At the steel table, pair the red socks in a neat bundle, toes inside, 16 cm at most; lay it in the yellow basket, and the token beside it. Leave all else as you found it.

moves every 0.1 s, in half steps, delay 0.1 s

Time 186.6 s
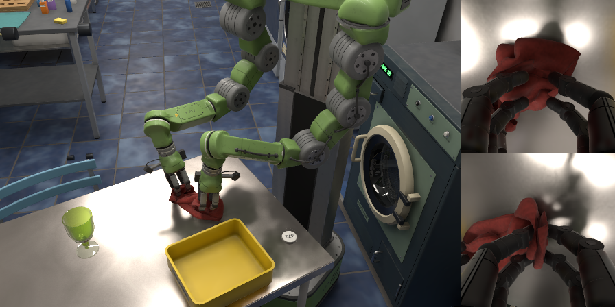C538 R459744514524596486453524585002t518493648i518512647m482508648r482491648e502686573 L481741496485599508511510401023t518520647i518481647m482481646r482519647e562698510

L510462500t500505500i500494500m500494500r500506500
L518446497500502500500t500509500i500490500m500491500r500509500
L543446490498520504500t500511500i500489500m500489500r500511500
L569456481496542508500t500500499i500499500m500499500r500501500
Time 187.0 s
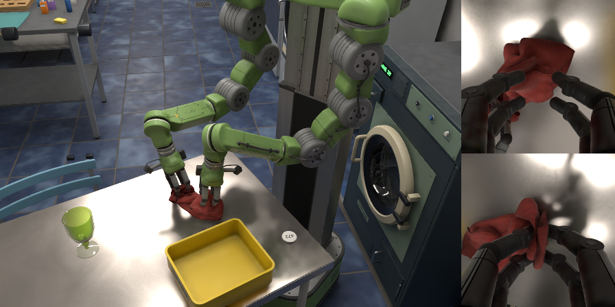C538 R459744514525596486453524585002t518493648i518512647m482508648r482491648e502686573 L484732495484598508508510401039t518528647i518473647m482473647r482527647e565696510

L585468474494556508500t500501500i500498500m500498500r500502500
L594478468492562508500t500506500i500494500m500494500r500506500
L592486464490560504500t500511500i500490500m500490500r500510500
L584490464488556501500
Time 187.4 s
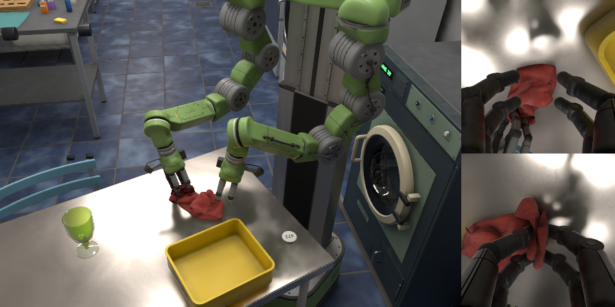C538 R459744514524596486453524585002t518493648i518512647m482508648r482491648e502686573 L502725489482598510467504406049t518533647i518467647m482468647r482532647e579694513

L565494469490546500500
L545498476492532498500
L525500487494518498500
hold
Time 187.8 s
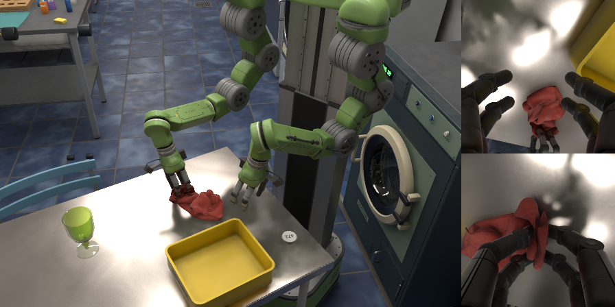C538 R459744514524596486453524585002t518493648i518512647m482508648r482491648e502686573 L514724482484598509441498420062t518539646i518461647m482462647r482538647e585691515

hold
L502500500
R502498500 L504500500
R508484496502494508500 L514500495500502502500
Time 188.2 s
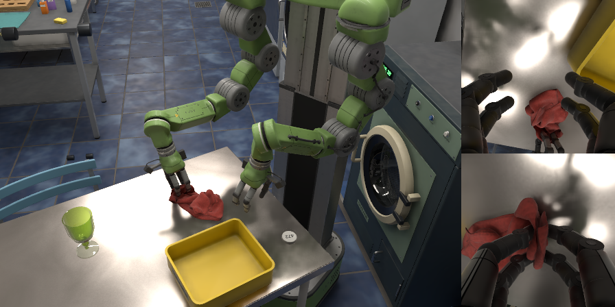C538 R459744514524596486453524585002t518493648i518512647m482508648r482491648e502686573 L515724482485598508439497420062t518539646i518461647m482461647r482539647e585691516

R515466489505484520500 L529500485500506502500
R525452477513476529500 L537498482502506504500
R536444466518470535500 L541498482504502508500
R544448456520468537500 L537500484506498508500
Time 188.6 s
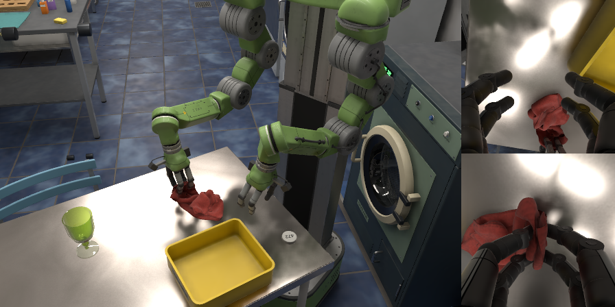C538 R462736510509599495439509579003t518494648i518512647m482508648r482491648e505682572 L521724479482598510437496422062t518539646i518461647m482461647r482539647e589691518

R550460452520466537500 L531500487506494506500
R554478450521464531500 L529500489504496504500
R556496453521464523500r500543468 L526500491
R554508458517472517500 L518500493
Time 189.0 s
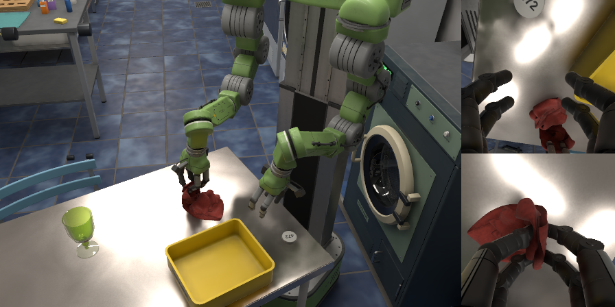C538 R473730500482598510422480559003t519494647i518513648m482508648r482492648e507678565 L528724476477597513439496421062t518539646i518461647m482461647r482539647e591691522

R550514466513482513500 L512500497
R541520474510490510500
R533524479506496508500
R527526487504500506500
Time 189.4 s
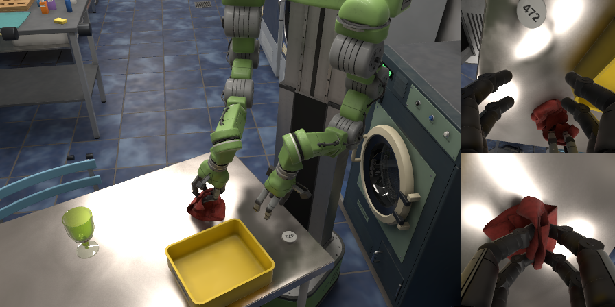C538 R482733493471594517418466546002t519494647i518513648m482508648r482492647e509678558 L530724475478597513439496421062t518539646i518461647m482461647r482539647e591690522

R522524491502500506500
R514516495500500504500
hold
hold
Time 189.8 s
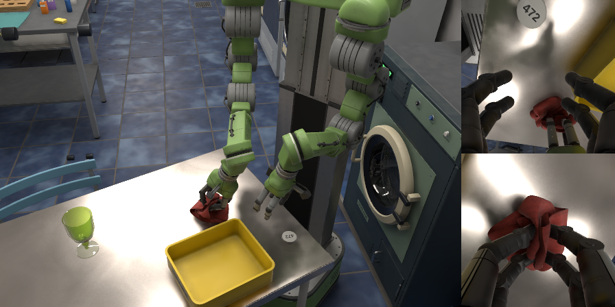C538 R486738491467593519419462545002t519494647i518513648m482508648r482492647e510680556 L530724475478597513439496421062t518539646i518461647m482461647r482539647e591690522

hold
hold
hold
R500498504 L500498504
hold
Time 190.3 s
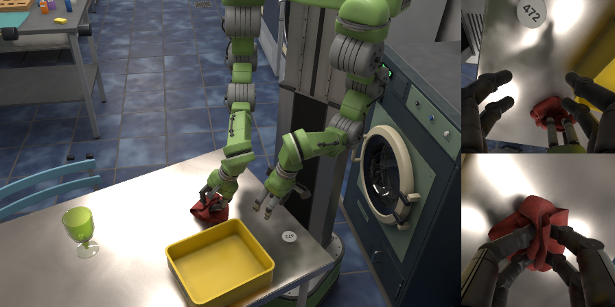C538 R486738491468593518419463546002t519494647i518513648m482508648r482492647e510680557 L530724475478597513439496421062t518539646i518461647m482461647r482539647e591690522

hold
hold
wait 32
R512498501504488498500 L516500493502478494500
R524498499508476496500 L531500485505456488500
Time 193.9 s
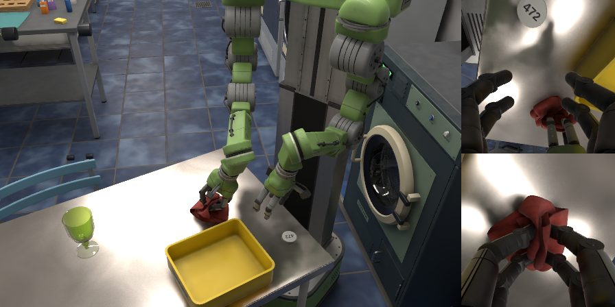C538 R486738491468593518419463545002t519494647i518513648m482508648r482492647e510680557 L530724475478597513441497420062t518539646i518461647m482461647r482539647e591690522

R528504499508476496500 L539502482503450484500
R524512499506482496500t499532479i500455469r500542469e504502498 L539504482501450482500e504482506
R516512501t499522486i500465479m500468479r500532479 L531504485501456484500
R508506502500496498500t499510494i500480491m500484491r500516491 L522504491499466488500
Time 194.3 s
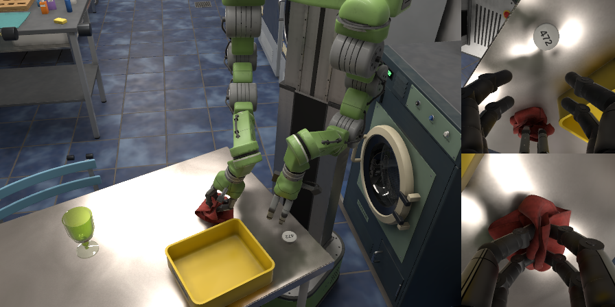C538 R491739491467593518412463529003t519494647i518513648m482508648r482492647e511679556 L538725471486599508475504403062t518539646i518461647m482461647r482539647e592688524

R502502502t500494499i500499498m500503498r500497499 L516504493498472490500
R500494502t500498499i500496499m500500499r500500499 L512502495498474492500
R500492502t500494499i500502498m500506499r500494499 L512504497498476494500
R500490502i500500499m500504500r500496500 L512504497498476494500
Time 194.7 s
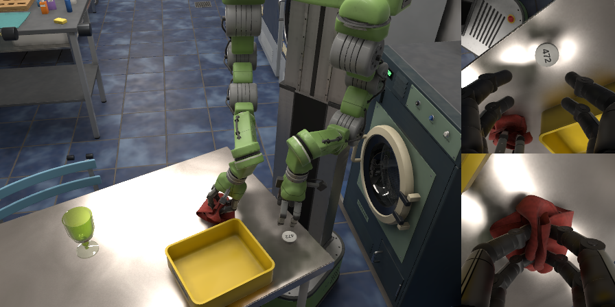C538 R492739491468593518411464528007t519489647i518512647m482510647r482490647e511679556 L542726469491599505497504400062t518539646i518461647m482461647r482539647e592689524

R502486502t500491500i500507499m500510500r500490500 L512502495498472492500
R504480500t500496500i500504500m500504501r500496501 L512502495498468492500
R508464496498506498500t500494500i500508500m500507500r500493500 L512502497496458490500
R510450496492514492500t500491500i500511500m500510500r500490500 L512502497494452490500
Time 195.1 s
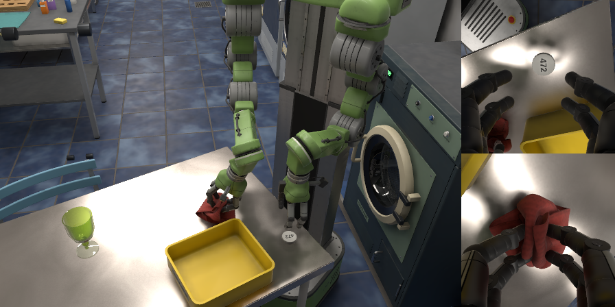C538 R492736490468593518411464529020t519481647i518517646m482518647r482483647e511677556 L545727467496600502520503402062t518539646i518461647m482461647r482539647e592689524

R502458502483530481500t500486500i500515500m500515500r500485500 L508500498496462494500
R492474510475546475500t500484500i500517500m500517500r500482500 L504498500500476498500
R485484511473554473500t500483500i500518500m500518500r500481500 L500498502500484500500
R483490511477556475500t500482500i500519500m500519500r500481500 L500498502500490500500
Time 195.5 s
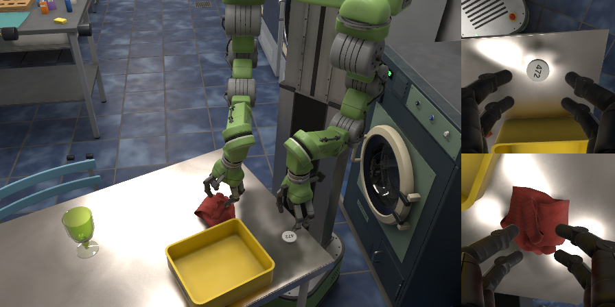C538 R493728490486599510419483556051t519466647i518533646m482533647r482467647e508678561 L546727466500600500545500411062t518539646i518461647m482461647r482539647e592690523

R485494511483560483500t500482500i500519500m500519500r500481500 L500500502500494500500
R487496513488562489500t500482500i500519500m500519500r500481500 L500500502500496500500
R487498511492564496500t500481500i500519500m500519500r500482500
R485498511498566500500i500516500m500516499r500485499
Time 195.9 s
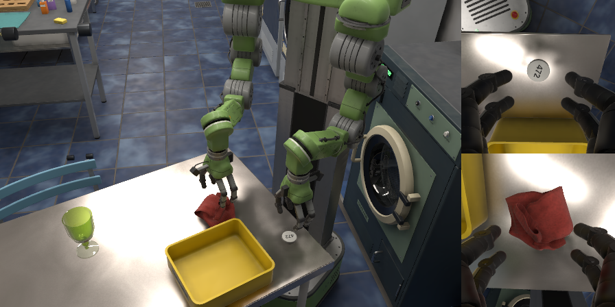C538 R490727493500600500452500588097t519443647i518556647m482556647r482443647e507683566 L546727467500600500549500413062t518539646i518461647m482461647r482539647e592690523

R487500511500566500500t500491499
R488500509500566500500t500496500
R488500509502566500500t500499500r500498500
R488502509502564500500
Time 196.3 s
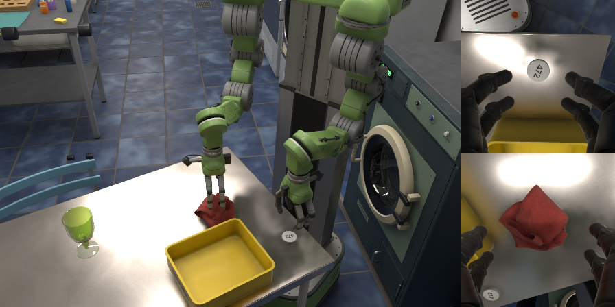C538 R487727494500600499500501600123t519431647i518569647m482569646r482432646e507685566 L546727467500600500549500413062t518539646i518461647m482461647r482539647e592690523

R492502510500554500500
R494500508500538502500
R498500504500520500500
hold
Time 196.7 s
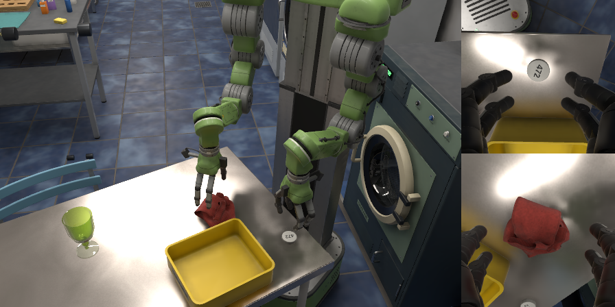C538 R485727496500600500536500593122t519431647i518569647m482569646r482431647e506687566 L546727467500600500549500413062t518539646i518461647m482461647r482539647e592690523

hold
hold
R512512503500520500500t500495500i500505500m500505500r500495500 L496520500e504498504
R522526503500540500500e502510504 L494544500e504508504
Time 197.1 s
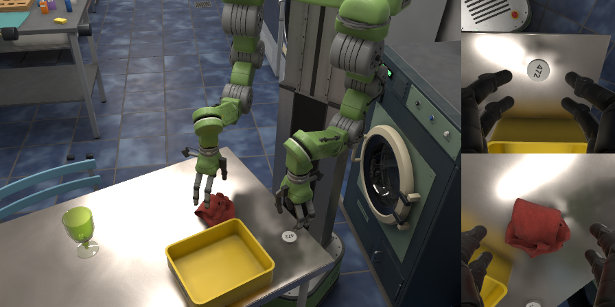C538 R486728496501600500543500591124t519430647i518571647m482570646r482430647e507688567 L546729466500600500549500413062t518539646i518461647m482461647r482539647e592690523

R520542503500532500500 L496558502
R510554502500516500500 L498562502
R504554502500506500500e502536506 L498552502e504514504
R502542502 L500536502
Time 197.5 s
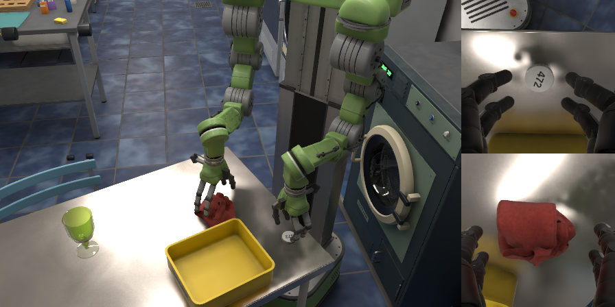C538 R488739496500600500557499582126t519426647i518574647m482574646r482426647e508693568 L545742466500600500549500413062t518539646i518461647m482461647r482539647e593694524

R500522502 L502518502
R500506502
hold
hold
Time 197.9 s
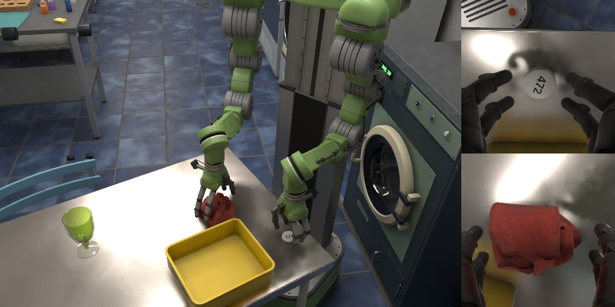C538 R488742496501600500557500582126t519426647i518574647m482574646r482426647e508695569 L545744466500600500549500413062t518539646i518461647m482461647r482539647e593695525

R500512500 L500506500
R500524500 L498514498
R502528502 L498518500
R502524502 L500518502
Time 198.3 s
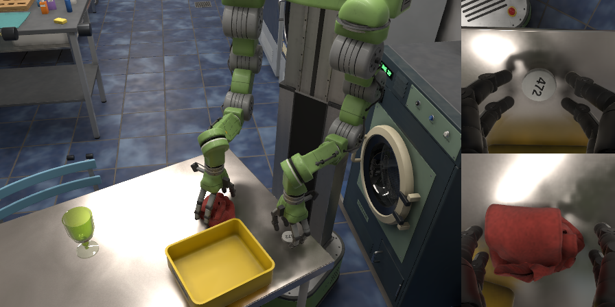C538 R488747496500600500556499583126t519426647i518574647m482574646r482426647e508696569 L544747466500600500549500413062t518539646i518461647m482461647r482539647e593696525

L502512502
R500502502
hold
Rt500503500i500497500m500496500r500503500 Lt500497500i500503500m500503500r500497500
Rt500505500i500495500m500494500r500505500 Lt500492500i500508500m500508500r500492500
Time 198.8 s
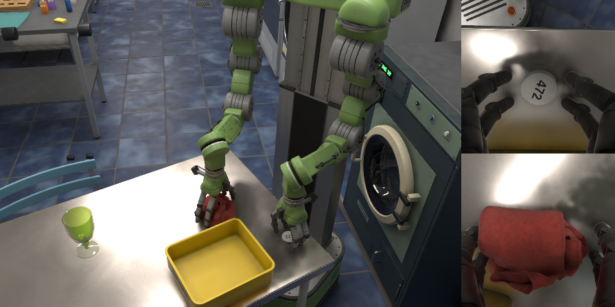C538 R488748496500600500556500583126t519426647i518574647m482574646r482426647e508697569 L545748466500600500549500413062t518539646i518461647m482461647r482539647e593696525

Rt500505500r500505500 Lt500488500i500512500m500512500r500488500
Rt500504500i500496500m500495500r500504500 Lt500488500i500512500m500512500r500488500
Rt500503500i500496500m500495500r500504500 Lt500499500i500502500m500502500r500498500
Rt500503500i500496500m500495500r500504500 Lt500495499i500508498m500508498r500492498
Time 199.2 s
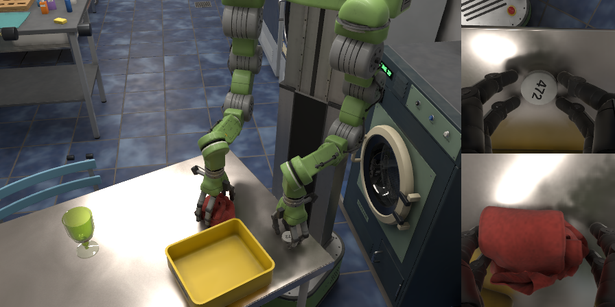C538 R488748496500600500556500583119t519433647i518568647m482566647r482432647e508697570 L545748466500600500549500413039t518527647i518471647m482473647r482528647e593696525

Ri500496500m500495500r500504500 Lt500490497i500515496m500515496r500485496
Rt500503500i500496500m500495500r500504500 Lt500484496i500522494m500521494r500478494
Rt500503500i500496500m500495500r500504500 Li500517495r500484495
Rt500503500i500497500m500495500r500504500
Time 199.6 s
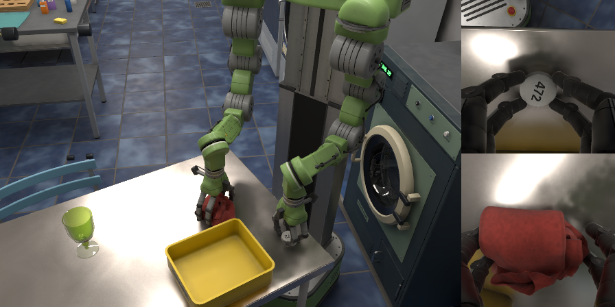C538 R488748496500600500556500583109t519437647i518562647m482559647r482438647e508697569 L545749466500600500549500413028t518522646i518478645m482479645r482521645e593696525

Rt500503500i500497500m500495500r500504500
Rt500503500i500497500m500495500r500504500
Rt500503500i500497500m500495500r500504500
Rt500503500i500496500m500495500r500504500
Rt500504500m500495500r500504500
Ri500496500m500495500r500504500
Rt500504500i500496500m500495500r500504500
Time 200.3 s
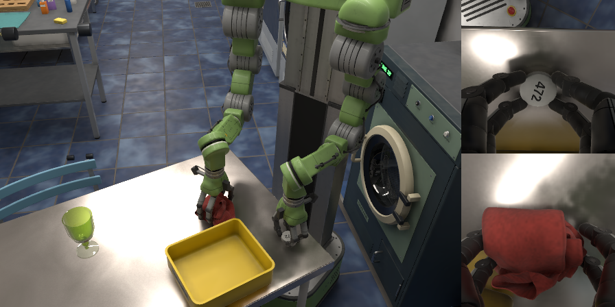C538 R488748496500600500556500583096t519444647i518556647m482550646r482446647e508697570 L545749466500600500549500413028t518522646i518478645m482479645r482521645e593696525

Rt500504500m500495500r500504500
Rt500504500i500496500m500495500r500505500
Rt500504500i500496500m500495500r500505500
Rt500504500i500496500m500495500r500505500
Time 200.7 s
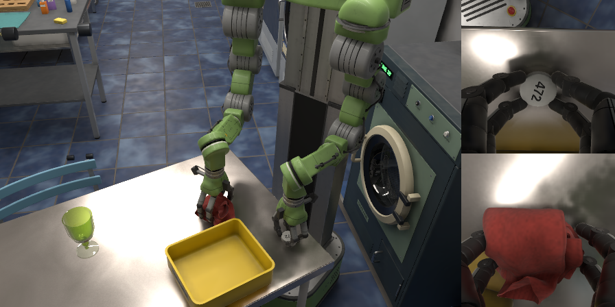C538 R488748496500600500556500583087t519449647i518551647m482545646r482451647e508697570 L545749466500600500549500413028t518522646i518478645m482479645r482521645e593696525

Rt500504500i500496500m500495500r500505500
Rt500504500i500496500m500495500r500505500
Rt500504500i500496500m500495500r500505500
Ri500496500m500495500r500505500
Rt500503500i500496500m500495500r500505500
Rt500504500i500496500m500495500r500505500
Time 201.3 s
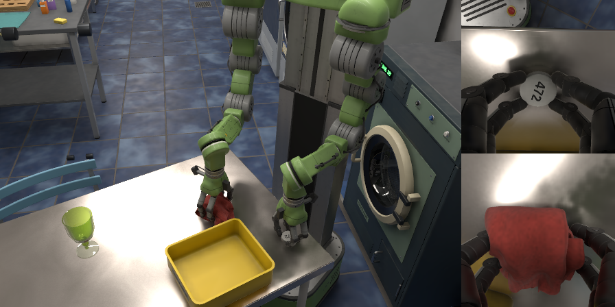C538 R488748496500600500556500583074t519455647i518545647m482537646r482458647e508697570 L545749466500600500549500413028t518522646i518478645m482479645r482521645e593696525

Rt500504500i500495500m500495500r500505500
Rt500505500i500495500m500495500r500505500
Rt500505500i500495500m500495500r500505500
Rt500505500i500495500m500495500r500505500
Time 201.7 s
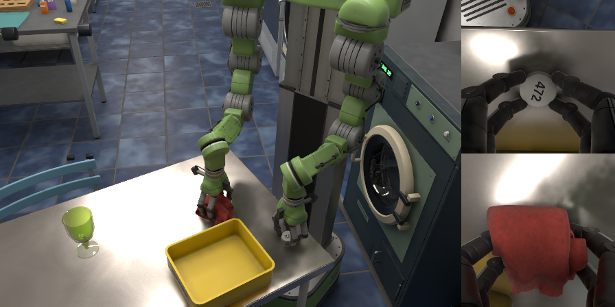C538 R488748496500600500556500583064t519460647i518540647m482533647r482463647e508697570 L545749466500600500549500413028t518522646i518478645m482479645r482521645e593696525

Rt500505500i500495500m500495500r500505500
Rt500505500i500495500m500495500r500505500
Rt500505500i500495500m500495500r500505500
Rt500505500i500495500m500495500r500505500
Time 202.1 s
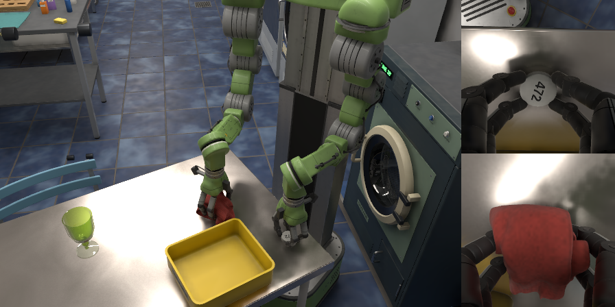C538 R488748496500600500556500583053t519465647i518535647m482528647r482468647e508697570 L545749466500600500549500413028t518522646i518478645m482479645r482521645e593696525

Rt500506500i500495500m500495500r500506500
Rt500506500i500494500m500495500r500506500
Rt500506500i500494500m500495500r500506500
Rt500506500i500494500m500494500r500506500
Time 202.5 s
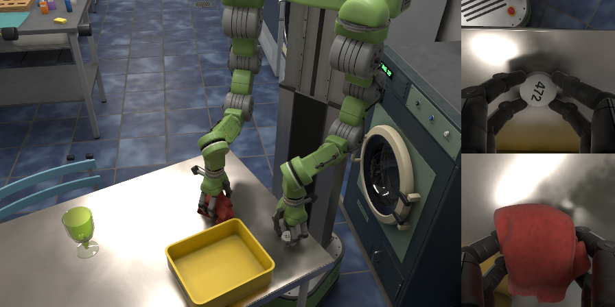C538 R488748496500600500556500583041t519472647i518529647m482523647r482474647e508697570 L545749466500600500549500413028t518522646i518478645m482479645r482521645e593696525

Rt500506500i500494500m500494500r500506500
Rt500506500i500494500m500494500r500506500
Rt500507499i500494499m500494499r500506499
Rt500507499i500494499m500493499r500506499
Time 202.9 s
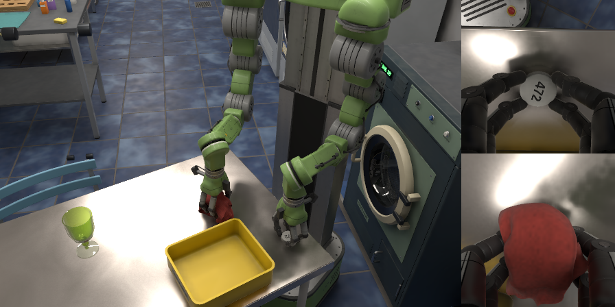C538 R488748496500600500556500583028t519478647i518523647m482518647r482479647e508697570 L545749466500600500549500413028t518522646i518478645m482479645r482521645e593696525

Rt500506499i500494499r500506499
Rt500505500i500495500m500494500r500506500
Rt500505500i500495500m500494500
Rt500505500i500495500m500494500r500506500
Rt500506499i500494499m500493499r500507499
Rt500506500i500494500m500492499r500507499
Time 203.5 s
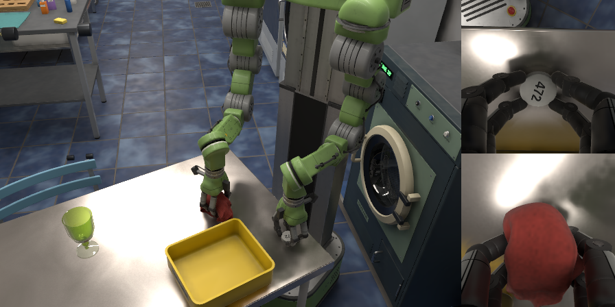C538 R488748496500600500556500583013t519486647i518516647m482512648r482486647e508697569 L545749466500600500549500413028t518522646i518478645m482479645r482521645e593696525

Rt500506500i500494500m500492499r500507499
Rt500506499i500494499m500492498r500507499
Rt500502499i500492499m500497498r500503499
Rt500504498i500496498m500494497r500504498
Rt500509496i500489495m500487494r500512495
R500498502t500515494i500482492m500480491r500519492 L500496500
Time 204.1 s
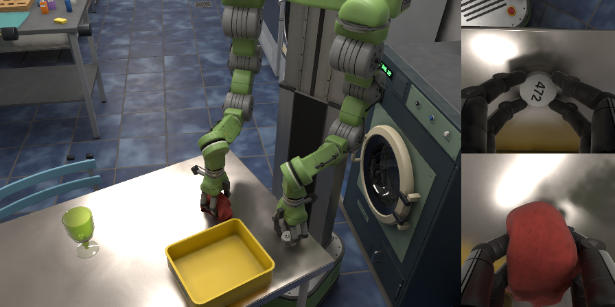C538 R488748496500600500556500583010t519488647i518514648m482510648r482487648e508697570 L545749466500600500549500413028t518522646i518478645m482479645r482521645e593696525

R500482502t500517492i500478489m500476488r500523489 L500484500
R500462500i500479490 L500468502
R502450500t500515493 L500456502
R502444500500498500500 L500448502
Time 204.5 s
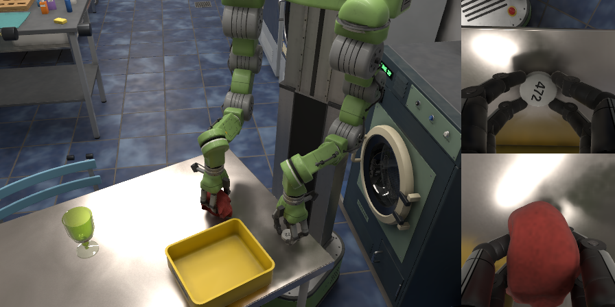C538 R488743496500600500556500583005t519491646i518512646m482508647r482489647e508695569 L545744466500600500549500413028t518522646i518478645m482479645r482521645e593695524

R500438496500490500500 L502440502
R500434490500484500500 L500436502
R500446490500484500500 L500446502
R500460492500486500500 L500460500
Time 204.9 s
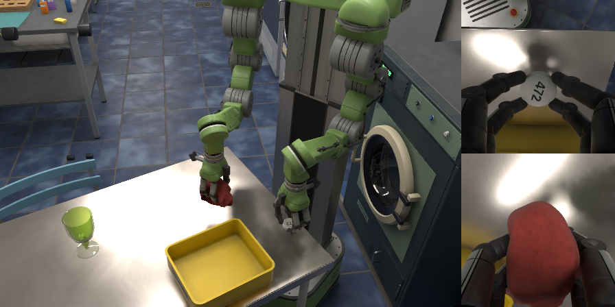C538 R488730494500600500550500587005t519491646i518512646m482508647r482489647e507688565 L544731466499600500549500413028t518522646i518478645m482479645r482521645e592690523

R500478496500490500500 L502480502
L500492502
hold
hold
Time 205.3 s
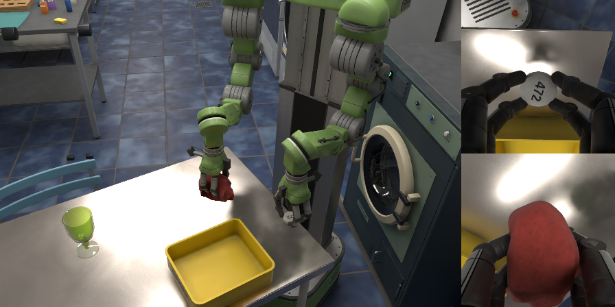C538 R488726493500600500544500590005t519491646i518512646m482508647r482489647e507687565 L544727466500600500549500413028t518522646i518478645m482479645r482521645e591688523

hold
L502500502
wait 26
Lt500489496i501514495m501514495r501486495
R500496496500498500500
R499486482500490500500e497480482 Li501514495m501514495r501486495
